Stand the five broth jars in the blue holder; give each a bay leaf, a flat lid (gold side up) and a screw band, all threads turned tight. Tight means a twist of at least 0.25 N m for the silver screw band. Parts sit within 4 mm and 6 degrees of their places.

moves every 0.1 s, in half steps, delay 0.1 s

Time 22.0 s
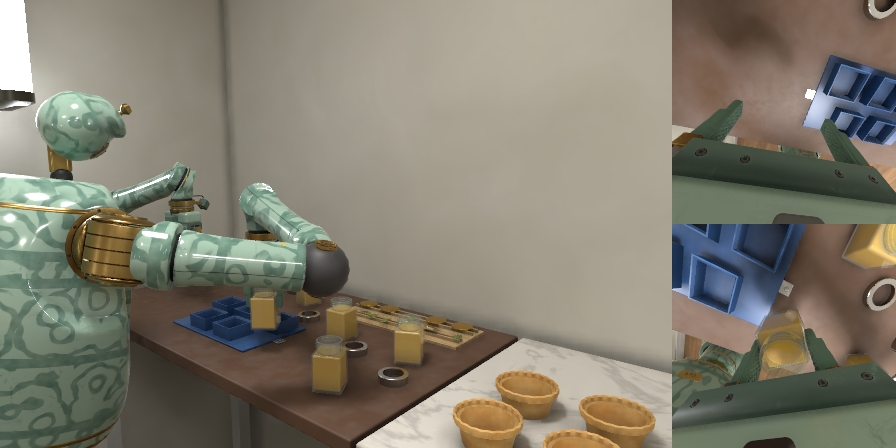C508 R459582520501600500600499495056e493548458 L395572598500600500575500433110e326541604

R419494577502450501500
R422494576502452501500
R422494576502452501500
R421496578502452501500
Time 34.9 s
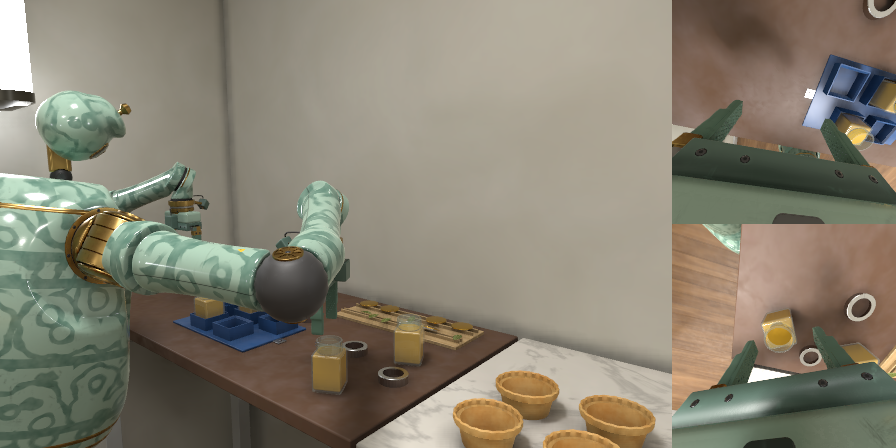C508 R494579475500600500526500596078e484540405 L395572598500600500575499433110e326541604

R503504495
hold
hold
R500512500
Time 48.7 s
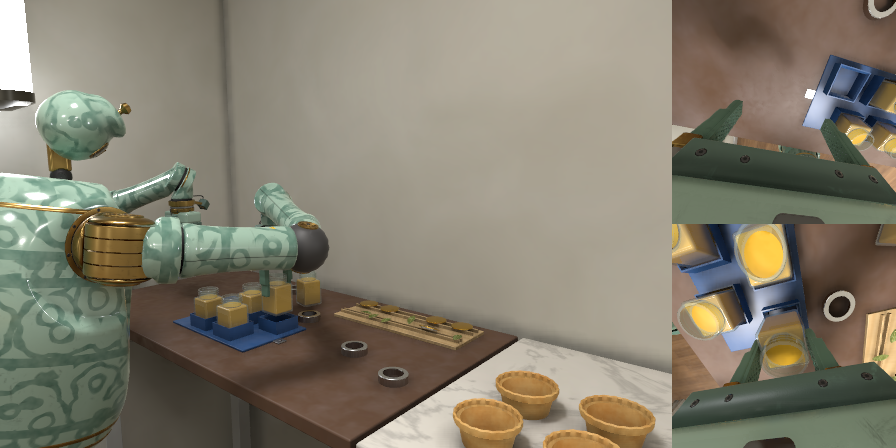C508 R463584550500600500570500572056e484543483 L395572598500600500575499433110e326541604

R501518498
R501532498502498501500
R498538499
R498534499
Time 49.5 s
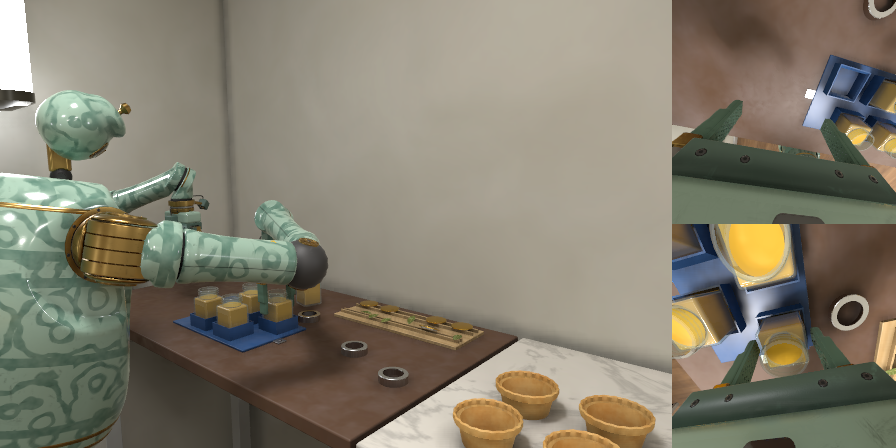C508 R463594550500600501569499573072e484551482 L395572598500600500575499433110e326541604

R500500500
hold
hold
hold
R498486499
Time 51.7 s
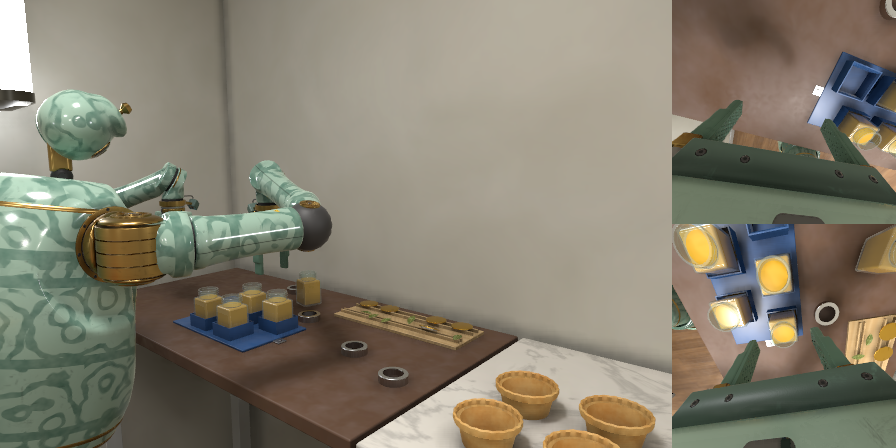C508 R460571556500600501562499578072e486534489 L387572597500600500580499440110e320541599

B498474566
R501498498 B498472573
B498470577
B498469577
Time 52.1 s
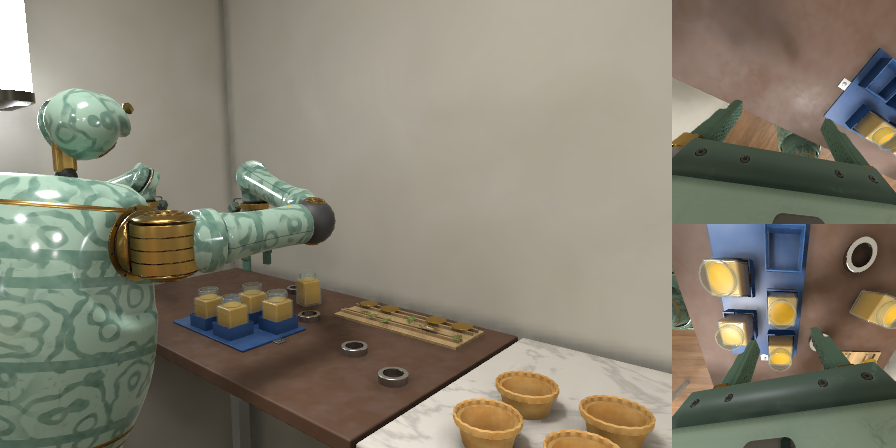C508 R448571566500600501545500589072e487534506 L369572593500600500590499457110e303541581

B498469578
B498471574
B498473568
B498476561
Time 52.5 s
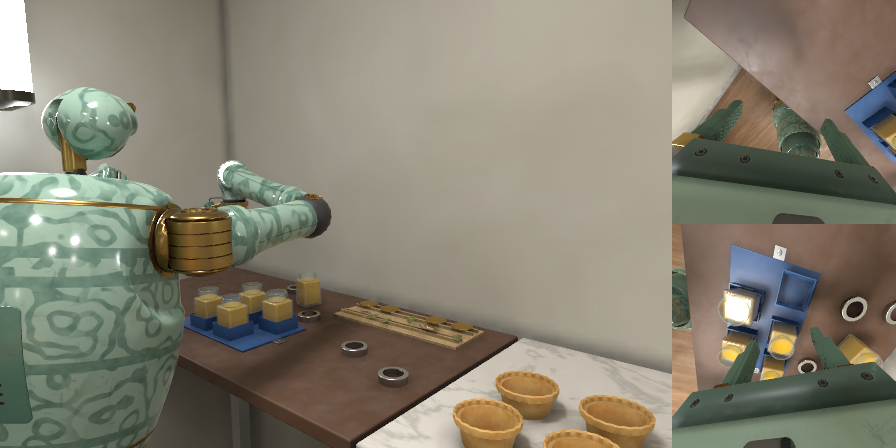C508 R434571575499600501524500597072e485534525 L350572583501600500598499478110e289541557

B499480551
B499484540
B499489528
B499494516
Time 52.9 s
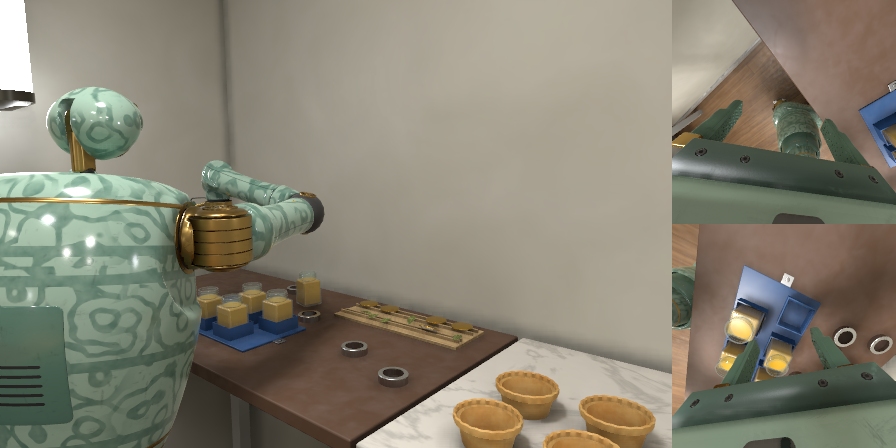C508 R423571579499600501510500599072e481534538 L340572575501600500600499493110e282541539

hold
R498500499498500499500
hold
R501498498
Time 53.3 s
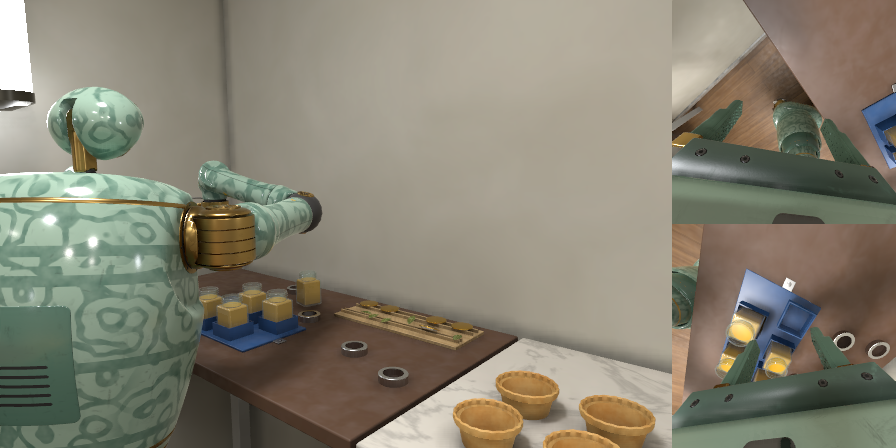C508 R422571580500600500508500600072e480534540 L338572574501600500600499494110e281541536

hold
hold
hold
R513500506500496500500
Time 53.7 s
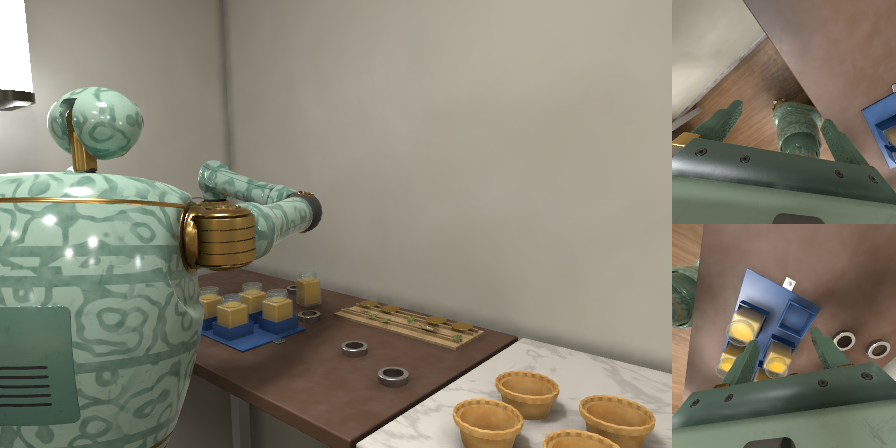C508 R422571580500600500508500600072e480534540 L338572574501600500600499494110e282541536

R532502513500490500500
R560506525500482500500
R579508535500474500500
R592510541500470500500
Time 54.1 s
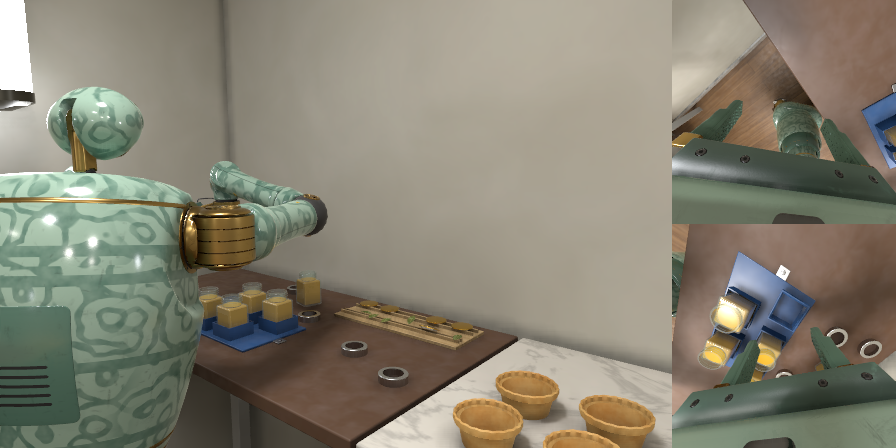C508 R431572584500600500499500600072e483535539 L338572574501600500600499494110e282541536

R597510541500470500506
R598510542501470498500e523530486
R598510542501470498500e516522489
R597510544503470499500e511514493
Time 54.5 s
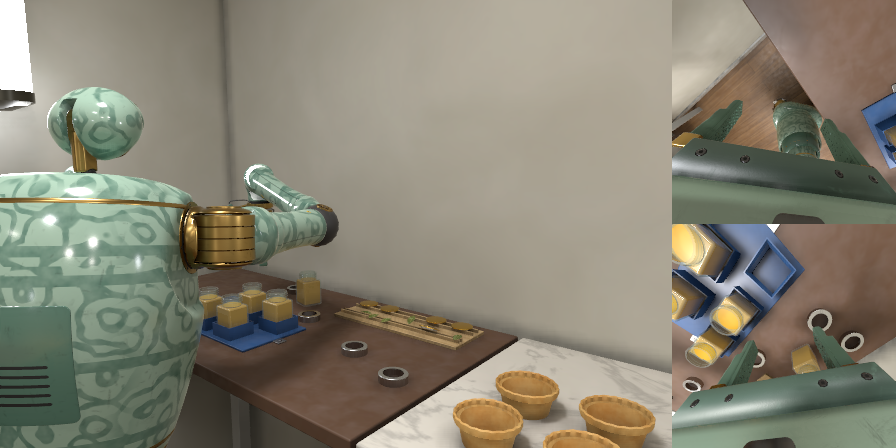C508 R452574592500600499476501597078e489541536 L338572574501600500600499494110e281541536

R596510543502470501500e505510496
R594516542501470498500
R588518541501472498500
R560522528501480498500
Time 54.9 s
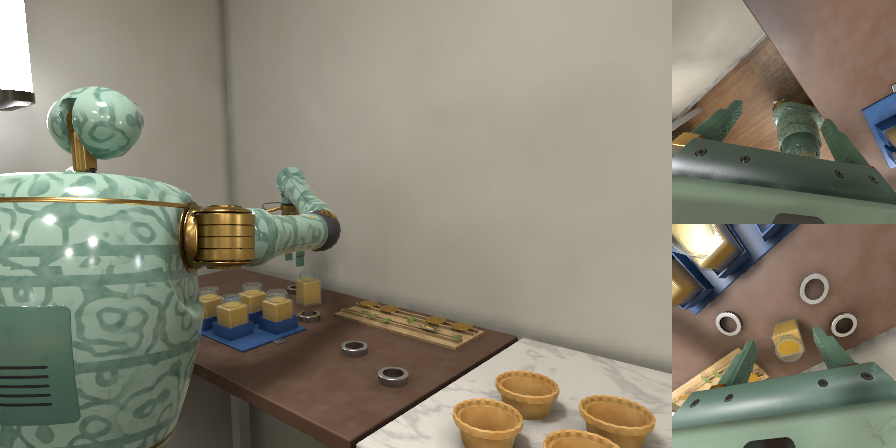C508 R472577601499600499455500590078e490544535 L338572574501600500600499494110e282541536

R535520515503490499500
R515512507503496499500
hold
hold
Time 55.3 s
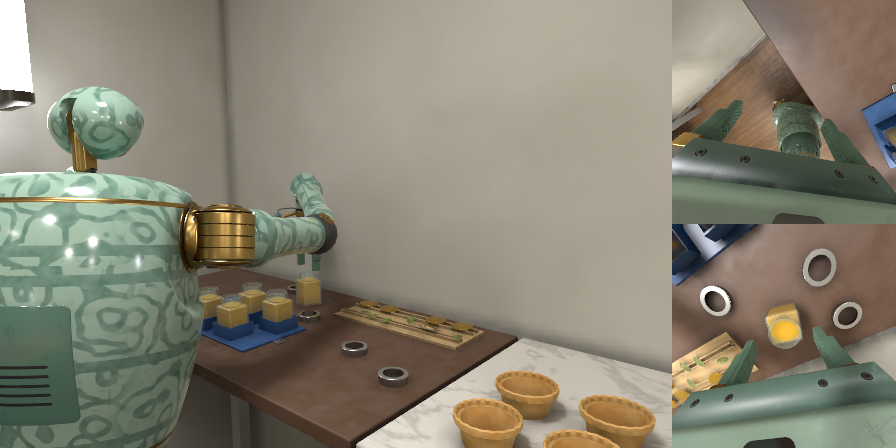C508 R480581604499600500449500586078e488546536 L338572574501600500600499494110e282541536

hold
R498510499
R498526499
R498548499
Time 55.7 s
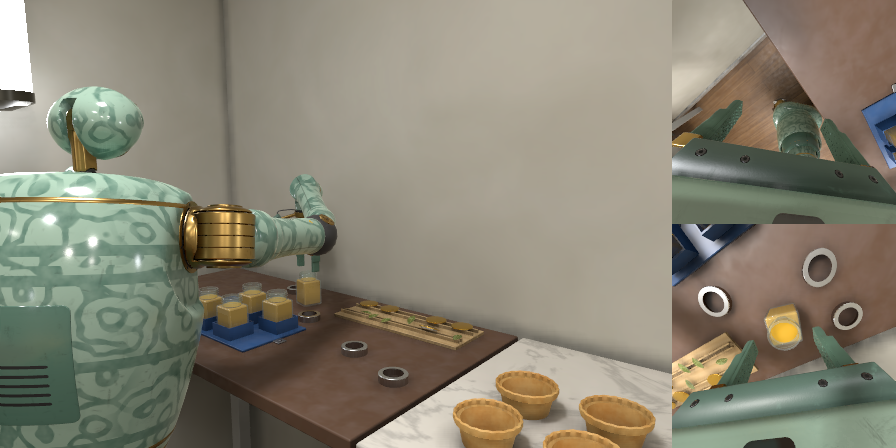C508 R479583605499600500449500586078e488546536 L338572574501600500600499494110e282541536

R498562499501500498500
R500554500
R500536500
R500516500
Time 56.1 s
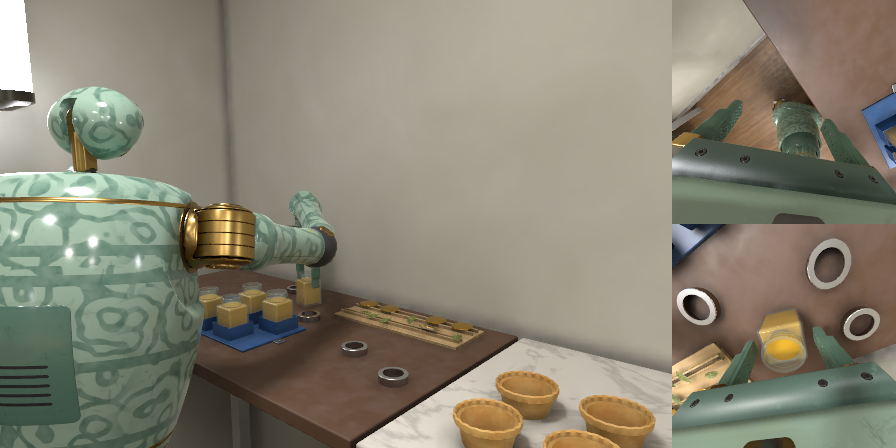C508 R479594605500600500449500586078e488553534 L338572574501600500600499494110e282541536

hold
hold
R499498497500500500460
R499498497500500500460
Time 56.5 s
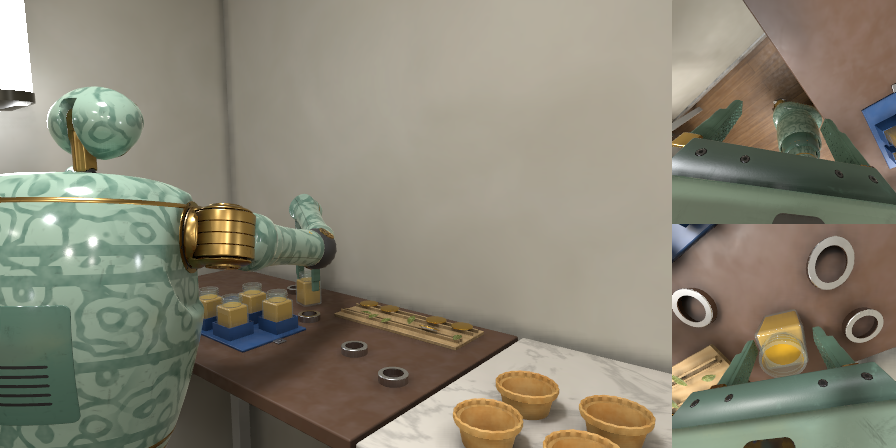C508 R479595605500600500449500586078e488554534 L338572574501600500600499494110e282541536

R501500498500500500460
R500500500500500500490
R500500500500500500490
R500500500500500500490
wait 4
R497486498
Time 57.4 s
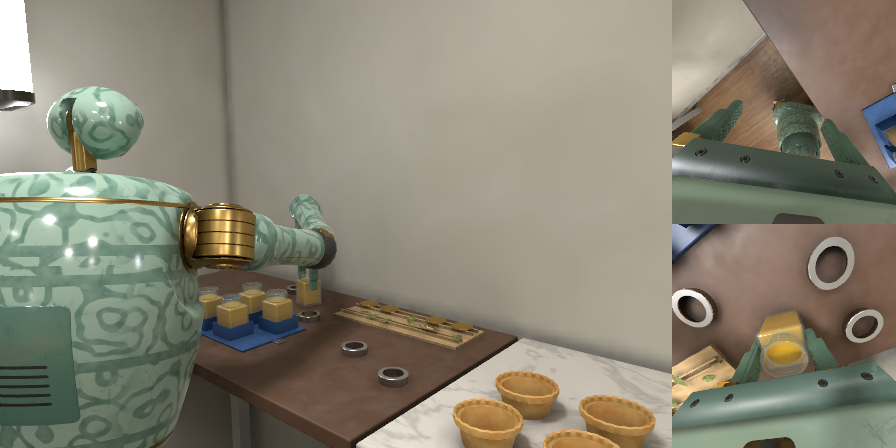C508 R479595605500600500449500586056e488554534 L338572574501600500600499494110e282541536

R487472494500498500500
R465456485500494500500
R439448474500490500500
R417454467500488500500
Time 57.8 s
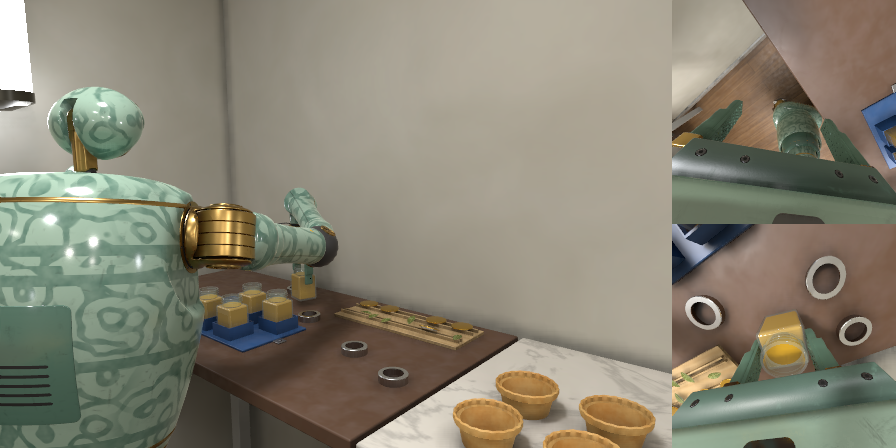C508 R474590603500600500447500585056e489553534 L338572574500600500600500494110e282541536

R407468464499486502500
R404478461499486502500
R402482460499486502500
R402486460499486502500
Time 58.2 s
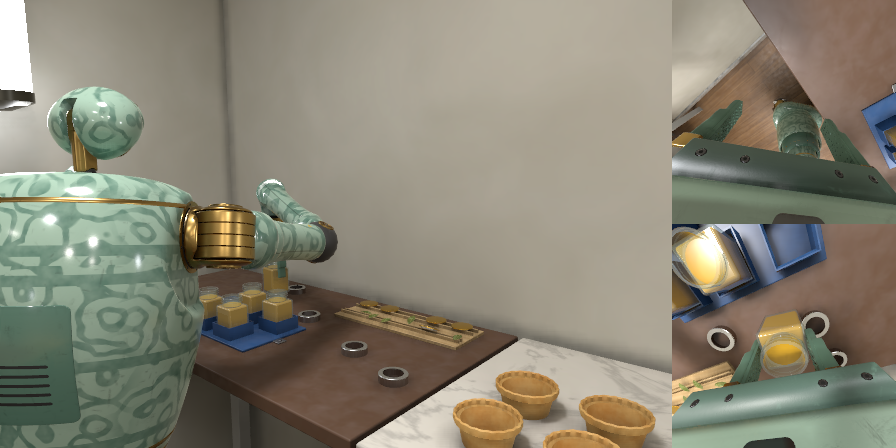C508 R455584596500600500439500579056e488550535 L338572574500600500600500494110e282541536

R400486459499484502500
R406490462500486500500
R413496465500488500500e464502516
R436504474499490502500
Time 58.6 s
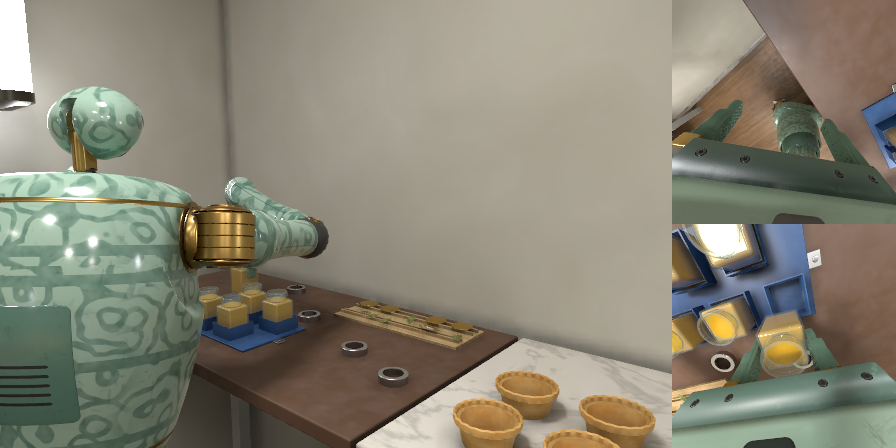C508 R435582588500600500431500572056e483548538 L338572574500600500600500494110e282541536

R461510483499494502500
R484506492
hold
hold
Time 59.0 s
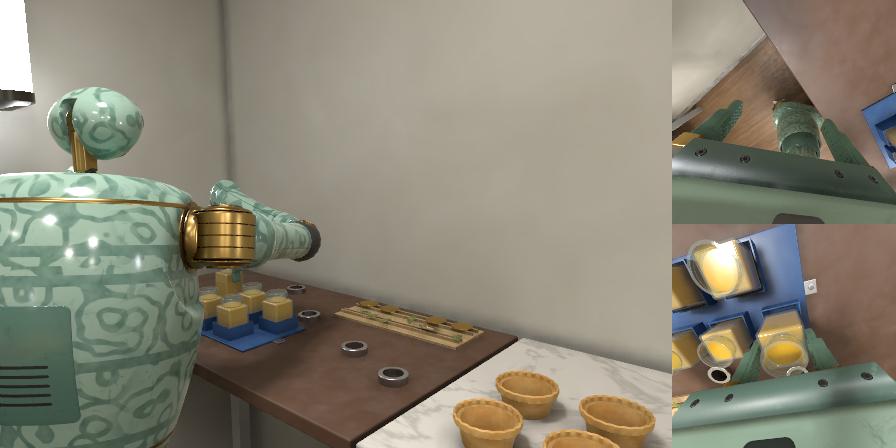C508 R427584585500600500428500570056e479550539 L338572574500600500600500494110e282541536

R498508499
R499518497
R499530497
R500536500
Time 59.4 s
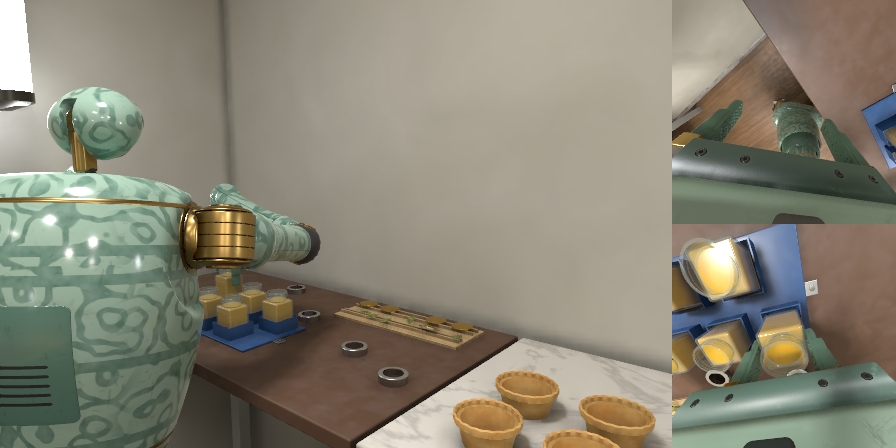C508 R427587585500600500428500570056e479552539 L338572574501600500600499494110e282541536

R501534498
R501526498501498498516
R499512497
R499504497502500501500
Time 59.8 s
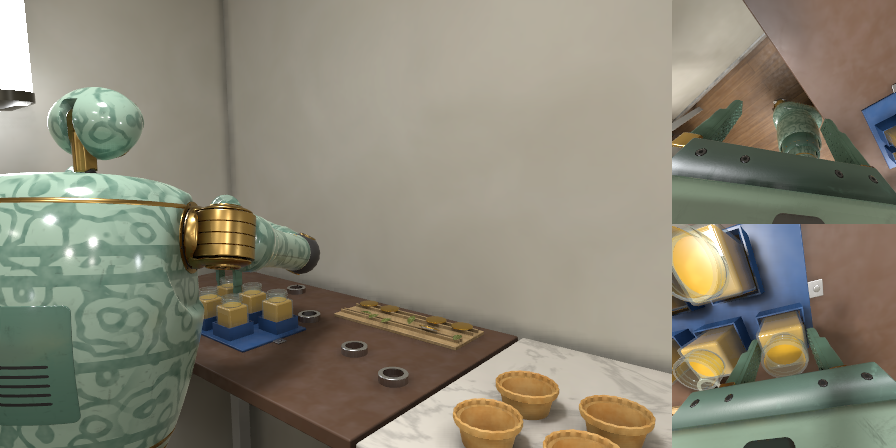C508 R427594585500600500428500569072e478557538 L338572574501600500600499494110e282541536

hold
hold
R500498500
hold
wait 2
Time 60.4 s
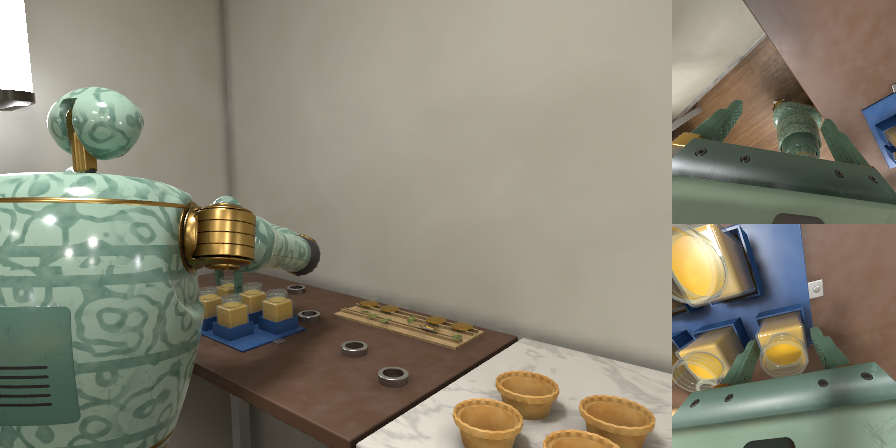C508 R427594585499600501428499569072e478558537 L338572574501600500600499494110e282541536

R501484498
R501464498
R501436498
R507416497498504499500
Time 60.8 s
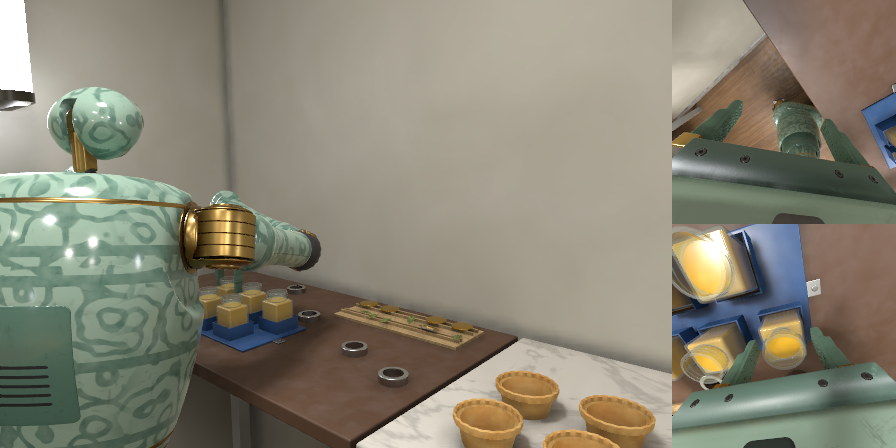C508 R427589585499600501428499569072e479555538 L338572574501600500600499494110e282541536

R531420491498516499500
R562442484500528500473
R586476478500540500500e572480467
R596508478499544502500
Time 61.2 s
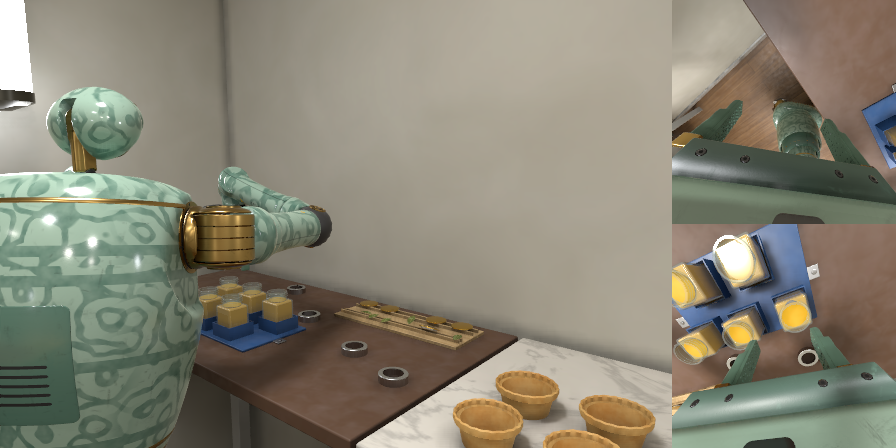C508 R436574583500600501439499579055e486542538 L338572574501600500600499494110e282541536

R599524477499546502500
R600526475498548499500
R601526473498548499500
R600524475500546500500
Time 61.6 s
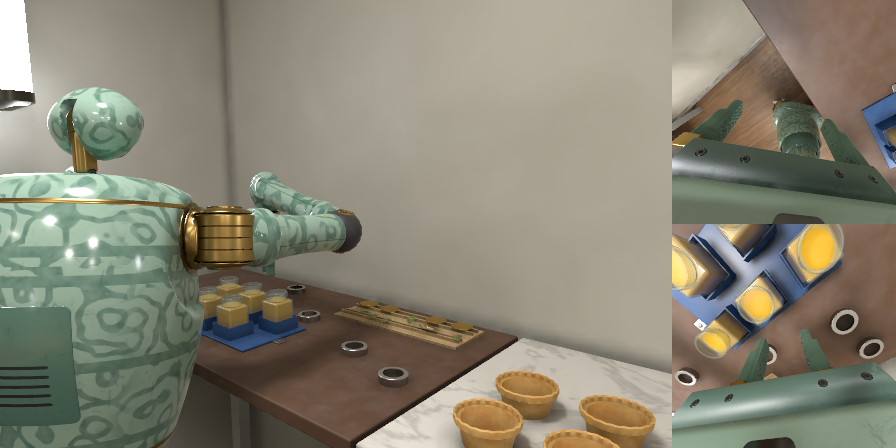C508 R457579578500600500470500595045e502543527 L338572574501600500600499494110e281541536

R600526475500546500500
R597524476498546499500
R597524476498546499500e541510441
R599524477500548500500
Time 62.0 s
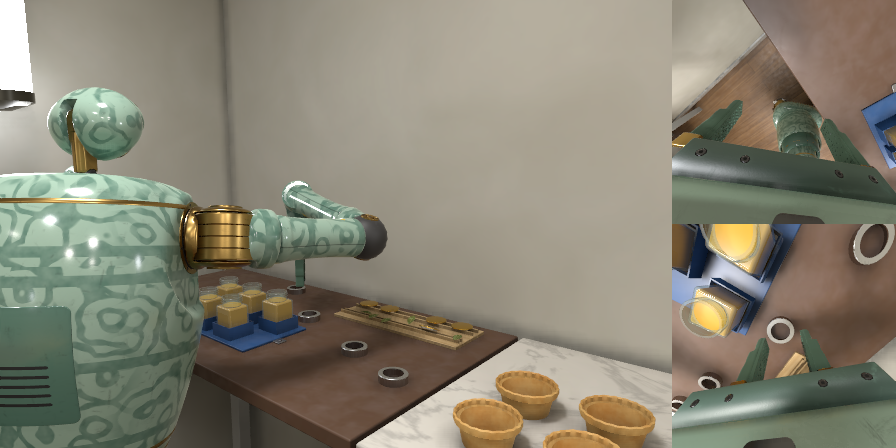C508 R479585573500600500504500600045e514544513 L338572574501600500600499494110e281541536

R600526475500548500500
R599524477500546500500
R599526477500546500500
R597528476498546499500
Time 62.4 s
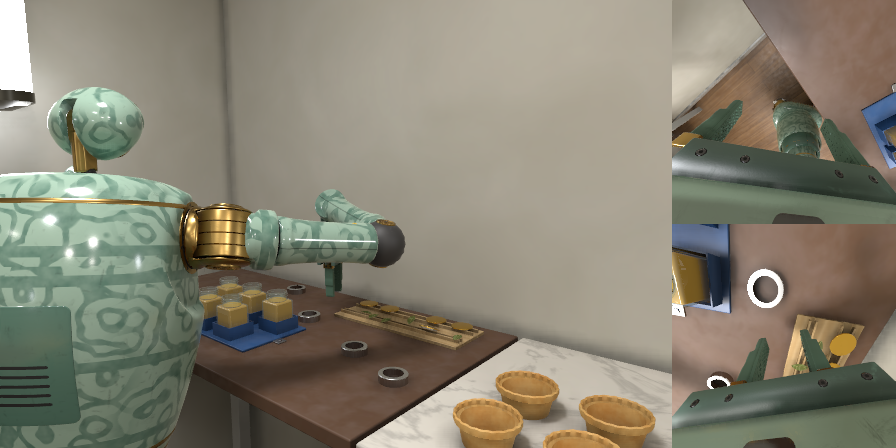C508 R500590567499600500538500592045e522545501 L338572574501600500600499494110e281541536

R595530476499544497500
R585532480501540498500
R559530485500528500500
R537524490500516500500
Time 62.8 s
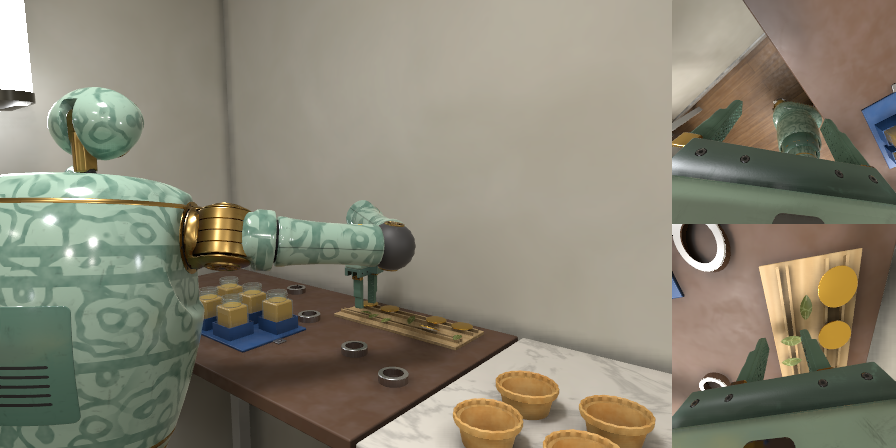C508 R519597563500600500565500576045e525545491 L338572574501600500600499494110e281541536

R515514495501508498500
R504504498
hold
hold
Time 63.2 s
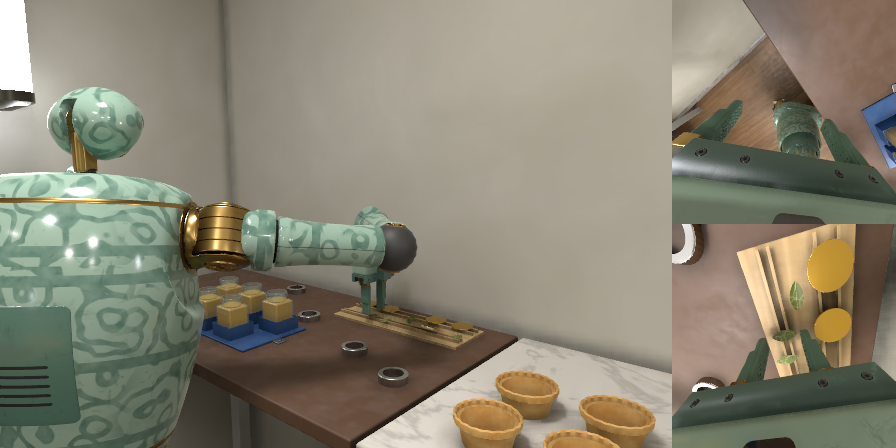C508 R522600562500600500569500573045e526545490 L338572574501600500600499494110e281541536

R499506502500498500500
R499516502
R500520500
R500518500
R498510499500498500500
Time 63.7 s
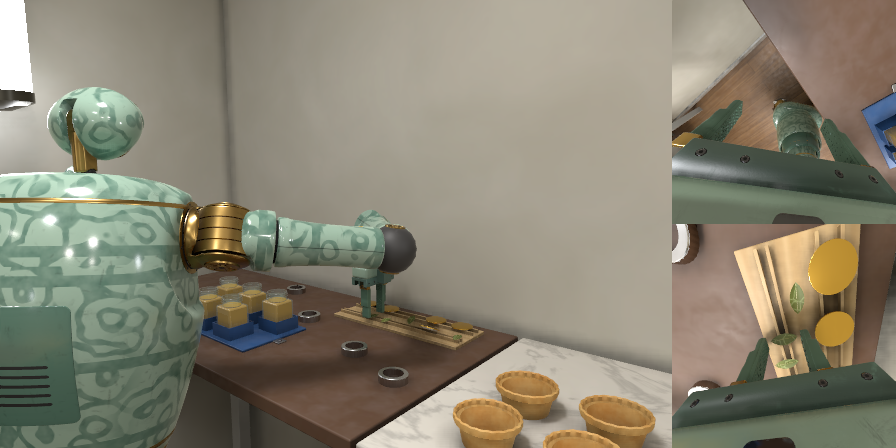C508 R522602562500600500568500573045e526546490 L338572574501600500600499494110e282541536

hold
R500500500
R501500498500500500492
hold
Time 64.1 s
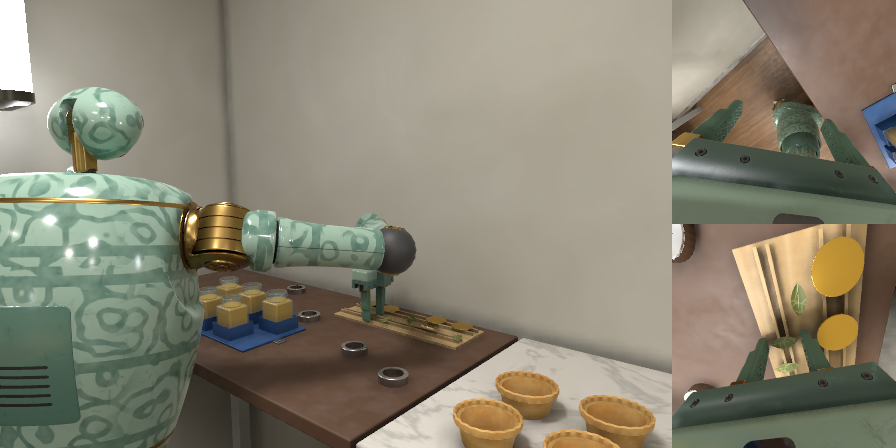C508 R522604562500600500568500574045e526547490 L338572574501600500600499494110e282541536

hold
R500498500
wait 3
R496484500500498500500
R487468499500494500500
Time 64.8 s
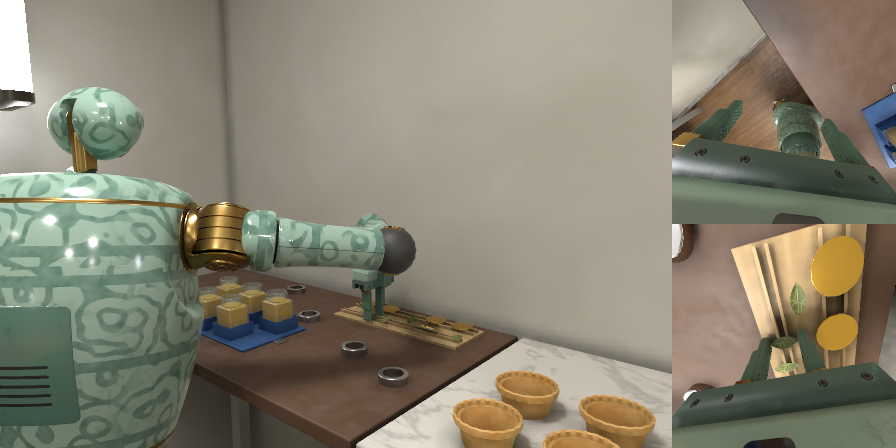C508 R522604562500600500568500574037e526547490 L338572574501600500600499494110e282541536

R461450502500478500500
R434442504500462500500
R414446505500450500500
R402456505499444502500
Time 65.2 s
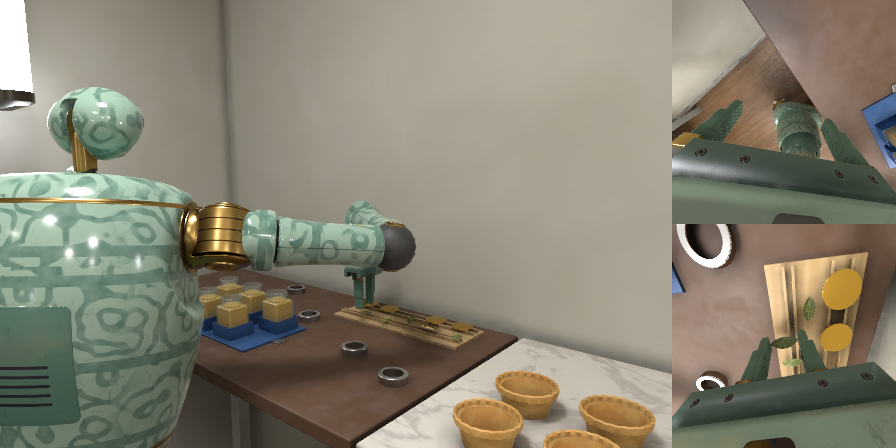C508 R515595563500600500556500583037e525545492 L338572574500600500600500494110e282541536

R398462505499442502500
R396466504500440500500
R396468504500440500500
R395468506499440502500
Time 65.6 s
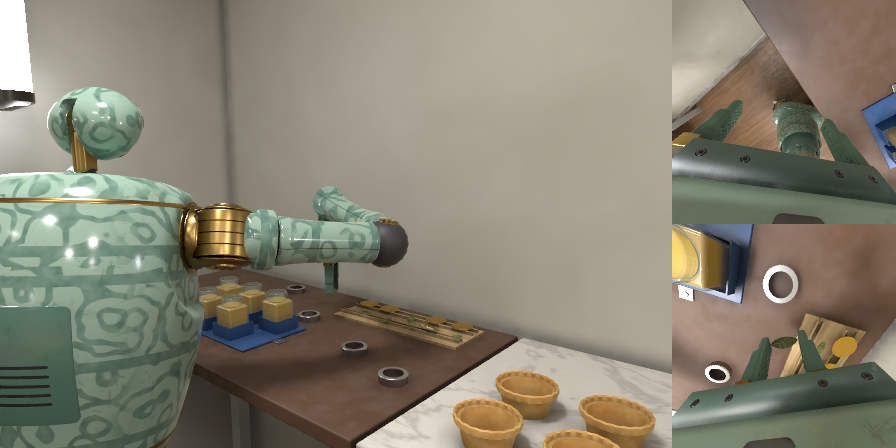C508 R494587564500600500516500599037e522545499 L338572574500600500600500494110e282541536

R397470507499440502500
R398470505500440500500
R396470504500440500500
R395472506500440500500
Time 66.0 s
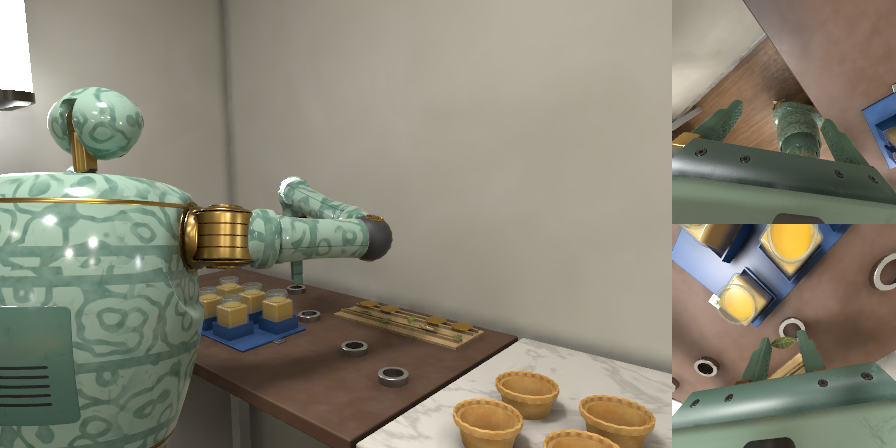C508 R472580566500600500472500596037e515544512 L338572574500600500600500494110e282541536

R400484506500442500500
R407496506501446503500
R435512502501464503500
R467522500500482500500
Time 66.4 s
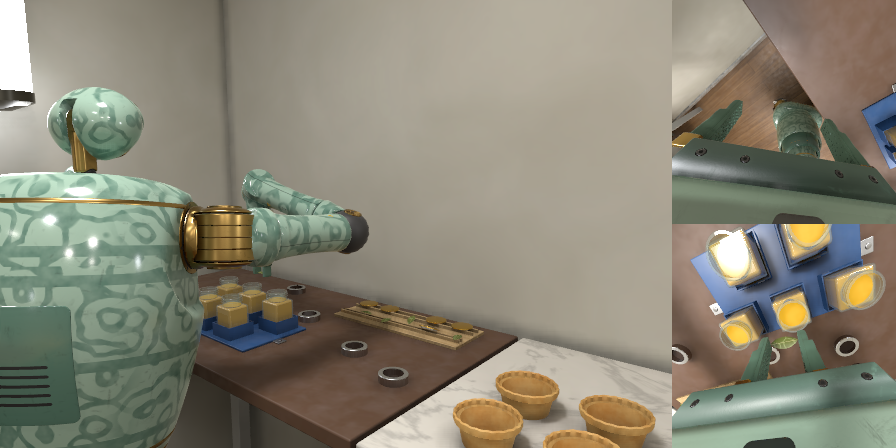C508 R450577567500600500434500575037e504543525 L338572574500600500600500494110e282541536

R488516500500492500500
R497506498
R501500498
hold
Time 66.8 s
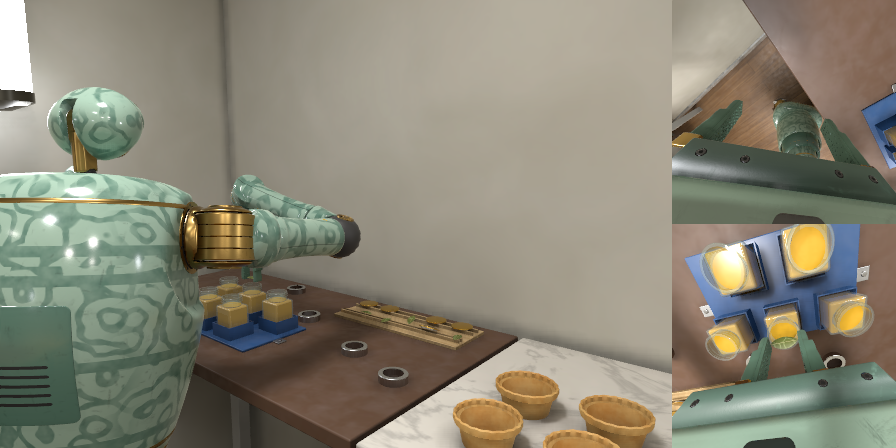C508 R445580568500600500427500569037e501546527 L338572574501600500600499494110e282541536

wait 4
R501500498
hold
hold
hold
R498504499
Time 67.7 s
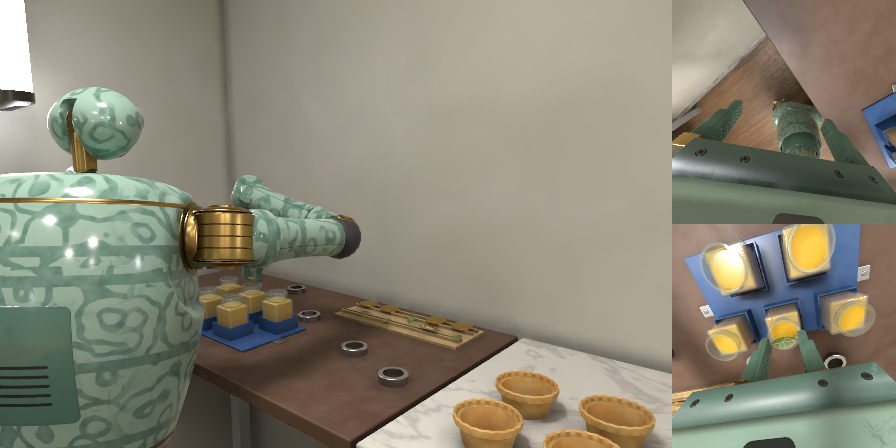C508 R446580568500600500428500569037e501546527 L338572574501600500600499494110e282541536

R498508499500502500500
R498510499
R498510499500500500507
R500506500
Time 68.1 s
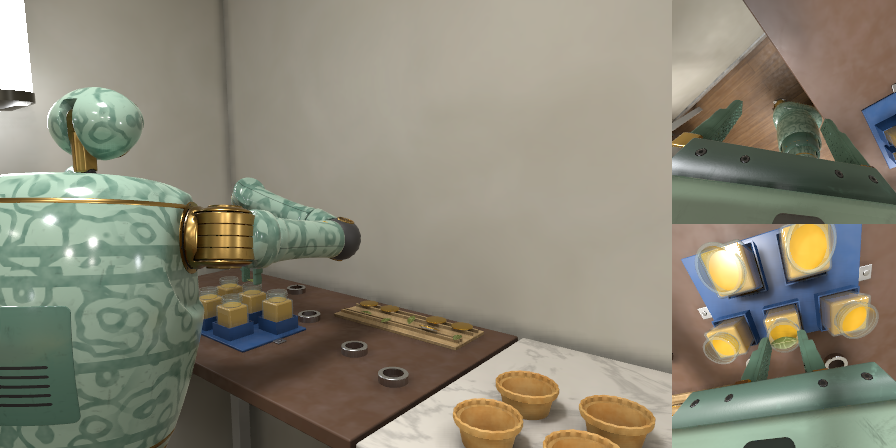C508 R445582568500600500428500570039e501547527 L338572574501600500600499494110e282541536

hold
hold
hold
R507484497500504500500
R519470496500510500500e514482492
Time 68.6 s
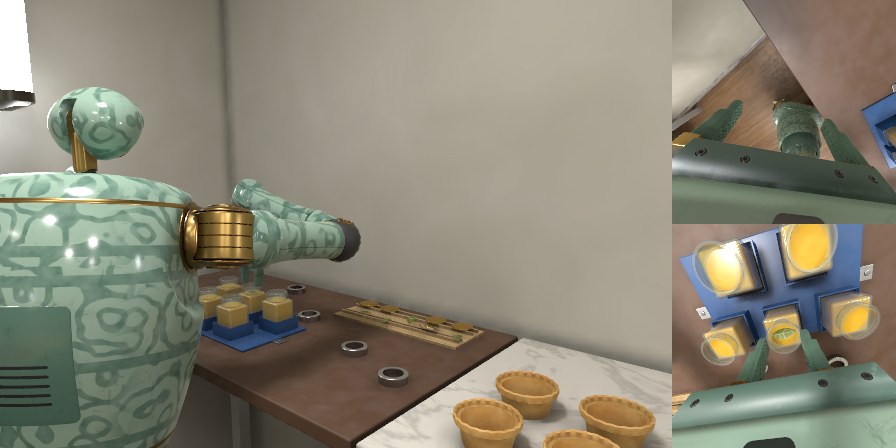C508 R446582568500600500428500569044e501548527 L338572574501600500600499494110e282541536

R554470489500528500500e538480469
R588482484500546500500
R608498482500554500500
R609512483500556500500
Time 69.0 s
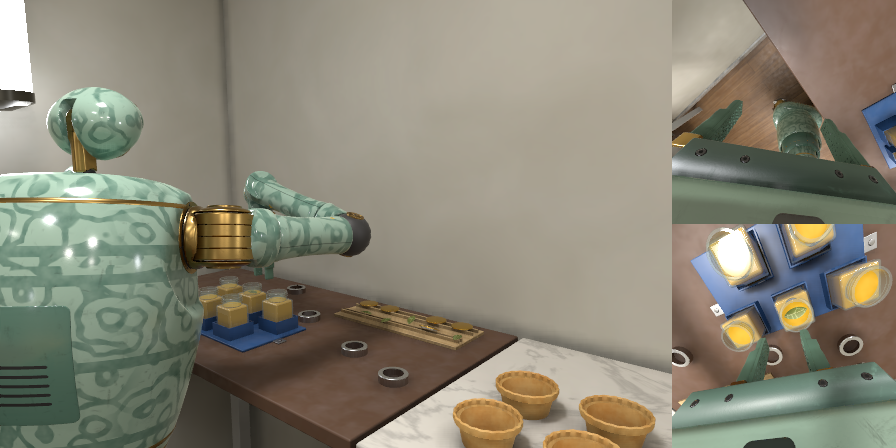C508 R456577566500600500443500582044e508544520 L338572574501600500600499494110e281541536

R610520482500556500500
R610524482500556500500
R612524483498556499500
R612522483498558499500
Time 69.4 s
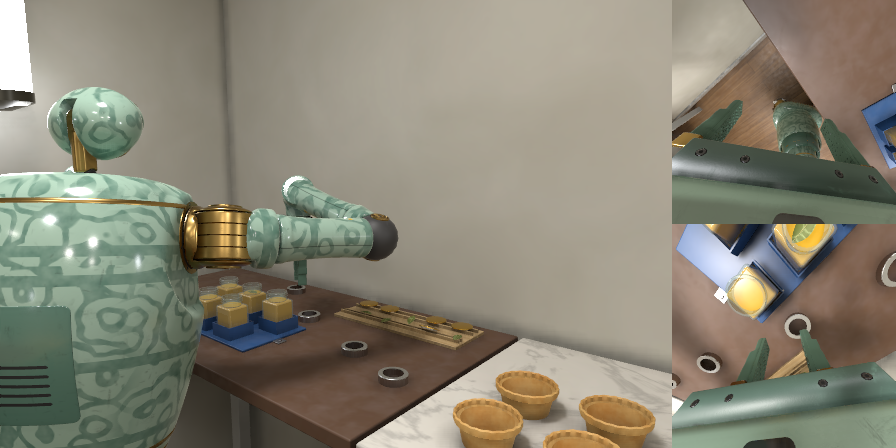C508 R480581562499600500481499598044e520543504 L338572574501600500600499494110e281541536

R610522482500556500500
R609524480501556498500
R608526482501556498500
R607528484500554500500
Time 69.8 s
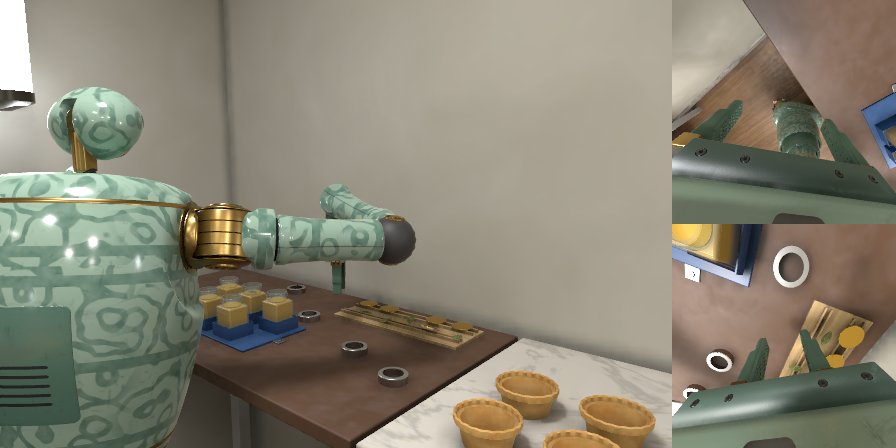C508 R504586558499600500523500597044e526542490 L338572574501600500600499494110e281541536

R604536485498552499500
R592544484499546497500
R564544488501532498500
R530536493501516498500
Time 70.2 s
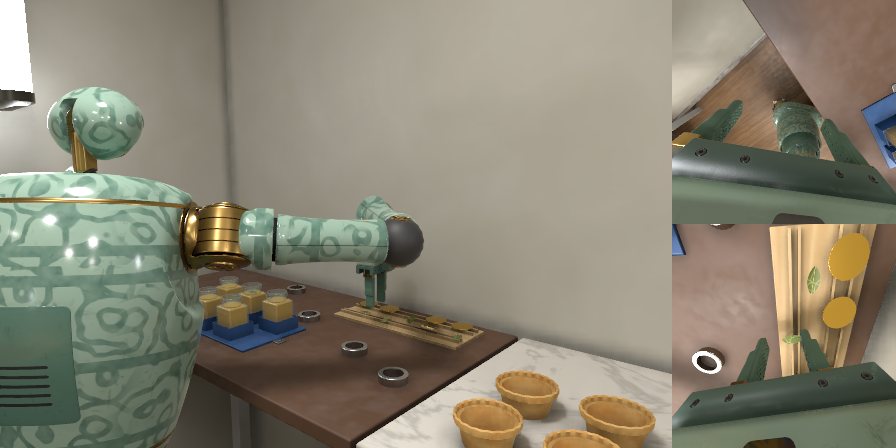C508 R525594554500600500558501581044e528541483 L338572574501600500600499494110e281541536

R510522499
hold
R498500499500500500500
hold
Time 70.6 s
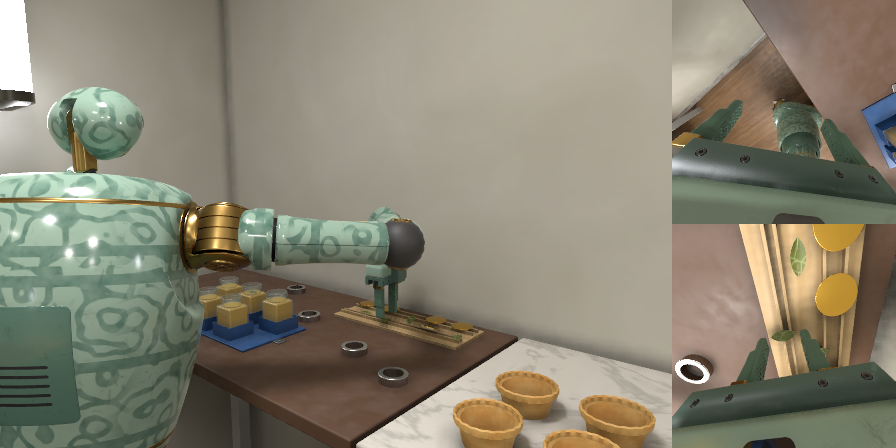C508 R530599554500600500564500577044e528542482 L338572574501600500600499494110e281541536

hold
R500508500
R500516500502502501500
R498520499
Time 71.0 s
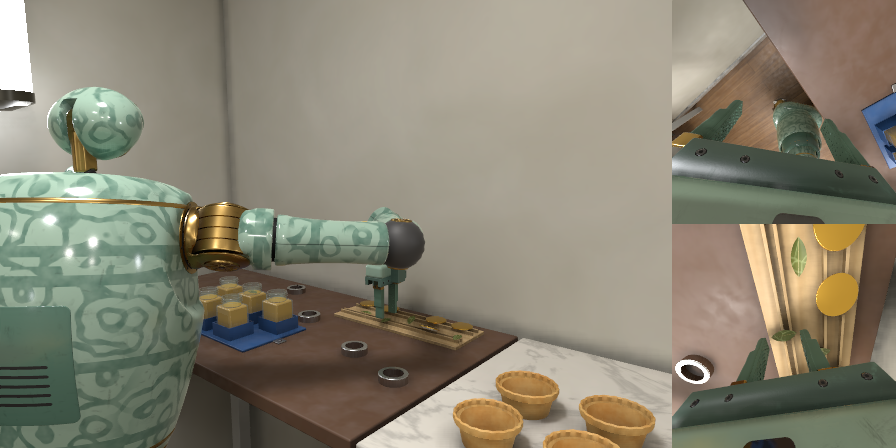C508 R529600554500600500564500577044e528542482 L338572574501600500600499494110e282541536

R499520497
R499512497
hold
hold
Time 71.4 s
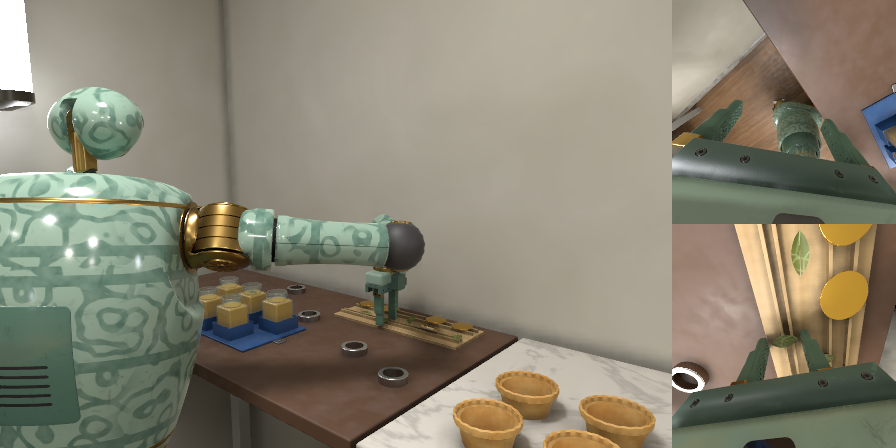C508 R529604554500600500565500576044e528543481 L338572574501600500600499494110e282541536

R498498499500502500493
hold
hold
R500500500
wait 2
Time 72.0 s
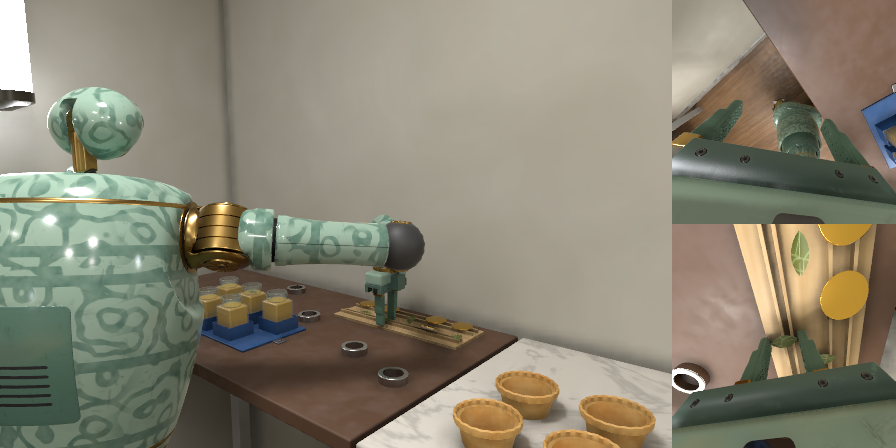C508 R529604554500600500565500576038e528543481 L338572574501600500600499494110e282541536

R498482499
R496462500500498500500
R486432500500492500500
R469414500500488500500
